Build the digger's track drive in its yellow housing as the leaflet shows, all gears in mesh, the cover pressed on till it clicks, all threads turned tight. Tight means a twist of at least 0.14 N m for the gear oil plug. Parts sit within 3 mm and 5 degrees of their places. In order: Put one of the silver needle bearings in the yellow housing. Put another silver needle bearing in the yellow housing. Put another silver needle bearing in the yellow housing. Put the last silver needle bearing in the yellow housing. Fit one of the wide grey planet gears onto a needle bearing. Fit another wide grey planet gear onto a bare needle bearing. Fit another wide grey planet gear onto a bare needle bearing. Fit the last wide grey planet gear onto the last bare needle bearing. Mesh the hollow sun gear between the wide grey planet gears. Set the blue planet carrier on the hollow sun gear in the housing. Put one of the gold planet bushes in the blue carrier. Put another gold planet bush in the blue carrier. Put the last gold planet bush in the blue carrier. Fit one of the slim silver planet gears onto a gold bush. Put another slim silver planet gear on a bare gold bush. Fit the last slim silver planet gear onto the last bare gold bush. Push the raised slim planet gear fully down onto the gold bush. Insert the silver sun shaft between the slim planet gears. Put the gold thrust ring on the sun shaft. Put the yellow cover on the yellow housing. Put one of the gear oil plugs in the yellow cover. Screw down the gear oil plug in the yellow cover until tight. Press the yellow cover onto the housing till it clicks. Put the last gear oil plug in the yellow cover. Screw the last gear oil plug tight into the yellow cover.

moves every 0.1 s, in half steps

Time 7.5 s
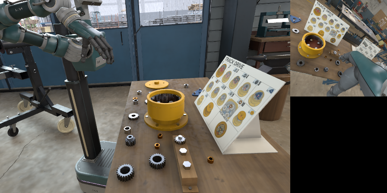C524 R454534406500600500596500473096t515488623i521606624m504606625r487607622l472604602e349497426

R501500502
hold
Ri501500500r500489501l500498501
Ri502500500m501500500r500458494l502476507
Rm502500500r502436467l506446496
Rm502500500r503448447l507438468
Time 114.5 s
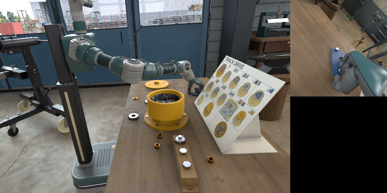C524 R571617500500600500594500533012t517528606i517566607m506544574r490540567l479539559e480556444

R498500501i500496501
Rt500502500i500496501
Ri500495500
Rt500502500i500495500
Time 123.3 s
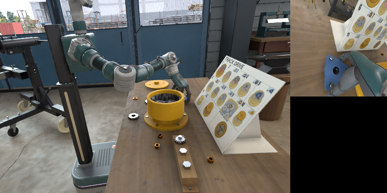C524 R544610482488599511573517434096t515488623i524606624m507606625r490540566l479539560e472561434

hold
hold
Rt500507502i500495502m500498500
Rt500510502i500489502m500492500
Rt500509501i500487501m500488500
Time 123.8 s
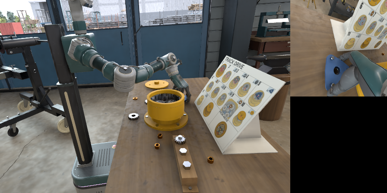C524 R544610482488599511573517434095t515493624i524601626m507604625r490540566l479539560e471562434

Rt500503500i500494500m500488500
Rt500512502i500497501m500498500r500500499l500500499
Rt501528503i499493503m499494501r500500497l501500497
R498494501t501542501i499485503m499488500
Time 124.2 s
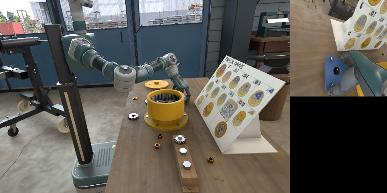C524 R543610482488599511573517434090t515495624i524600626m507600625r490540565l479539559e471562434

R498476501500502500500t501537501i499482503m500484500r500500497
R497454499500504500500t501535499i499479502m500481499r500500497l501500497
R497422497500506500500i499478502
R492400491500508500500r500500497e507460490
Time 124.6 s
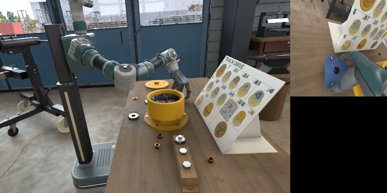C524 R543602482488599512571517432088t515498625i524600626m506600625r490540561l479539555e472559434

R483392481500510500500i498480502r500500497l500500498e502456484
R477398467500512500500e495460478
R468410453500512500500e483456466
R464420442500512500500r499501498l500501498e470442452
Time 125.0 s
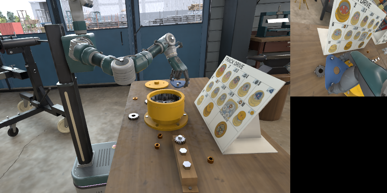C524 R540582475489599513566517427088t515498625i524600625m506600625r491540558l479539553e471550429

R455436428498512501500e455442441
R451454419498514501500e446458443
R447474414500514500500e436478443
R447490414500512500500m500482500r500502499l500501499e428488444
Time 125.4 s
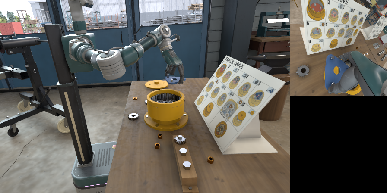C524 R530573458491599514558517421087t515498625i523600625m506600625r490541557l479540552e460541417

R447506414500512500500
R450520415500512500500
R456540423500512500500
R461554436498510501500
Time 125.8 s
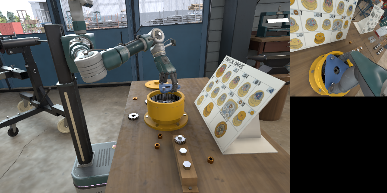C524 R520577440492599515552517416087t515498625i523600625m506600626r490542556l478541551e444539407

R477556462498506501500
R490550487
R498530501
hold
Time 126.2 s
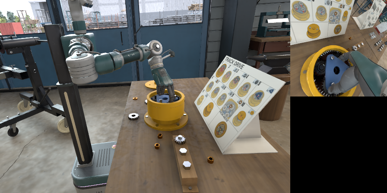C524 R517588435491599515549517415087t515498625i523600625m506600626r490542556l478541551e438540404

hold
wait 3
R497494503
hold
hold
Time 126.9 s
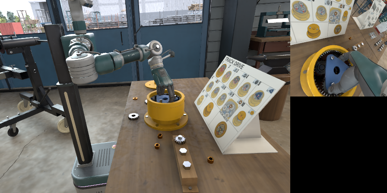C524 R517588435492599515549517415087t515498625i523600625m506600626r490542556l478541551e438540404

R498494501
hold
R498496501
R500502504498500501500
R502508505499500503500
R502510505
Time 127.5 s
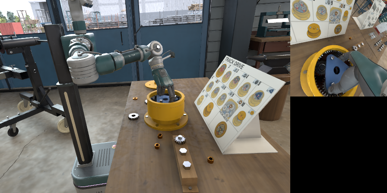C524 R518589436491599514549517415087t515498625i523600625m506600626r490542556l478541551e439540405

R499508503
R496508502
R496508502
hold
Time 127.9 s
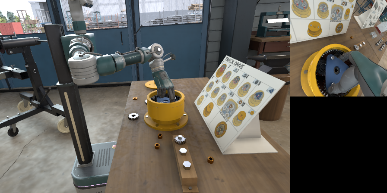C524 R518592436490598514549517415087t515498625i523600625m506600626r490542556l478541551e439541405

hold
hold
R498498501t500519501i499488502m501490500
Rt500502500i500499500m500499500
Rt500499500i500501500m500501500
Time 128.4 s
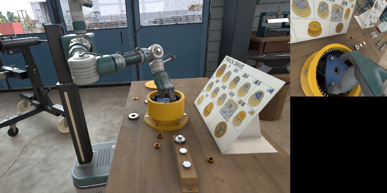C524 R518592436490599514549517415088t515497625i523600625m506600625r490542556l478541551e439541405

Rt500498500i500502500m500502500
Rt500498500i500502500m500503500
R498496501m500502500
R498482501m499500500
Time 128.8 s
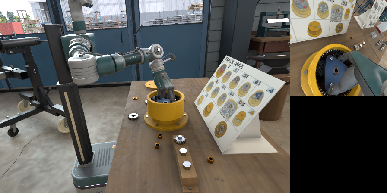C524 R518592436490599514549517415094t515494625i524603625m506603625r490542556l478541551e439541405

R499466503t500498500m500499500r500500503l500500503
R497450503497500499500t500497500r500499504l500499503
R497442503495500498500m501500500r500498507l501498506
R497444503493500494500r500499504l500499504
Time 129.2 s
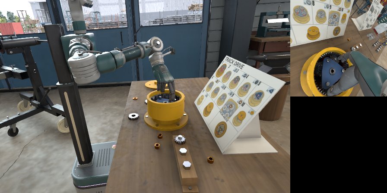C524 R518583436491599513549515414096t515492624i524603625m506602625r490541560l478540554e440540405

R495454504490498493500t500499500r500500504l500500503
R496472502r500500502l500500502
R496490502497500499500r500500502
Rr500500502
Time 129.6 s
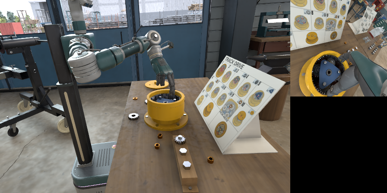C524 R518577436494599508550510414096t515491624i524603625m507603625r490541564l478540558e440539405

Rr500500502l501500501
hold
Rr500499501
B500497500
B499489500
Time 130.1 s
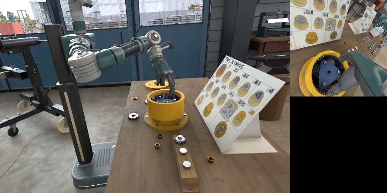C524 R518577435494599508550510414096t515491624i524603625m507603625r490540566l479540559e440539405

B497478500
R498500496 B495468500
B494462500
B495460500
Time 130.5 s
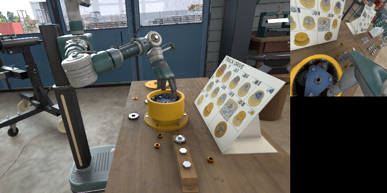C524 R518577421494599508550510414096t515491624i524603625m507603625r490540566l479540559e440539393

B495463501
B496470501
B497480501
B499491500
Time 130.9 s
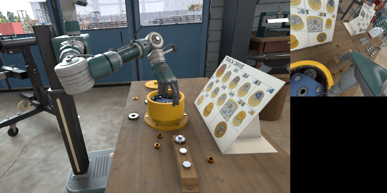C524 R518577410494599509550510414096t515491624i524603625m507603625r490540566l479540559e441539380

hold
hold
hold
hold
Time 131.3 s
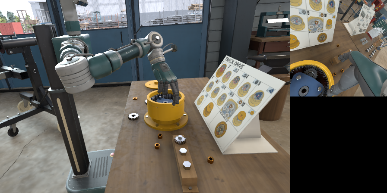C524 R518577411494599508550510414096t515491624i524603625m507603625r490540566l479540559e441539380

hold
hold
hold
hold
R490512491499486498500t500506500i500494500m500495500
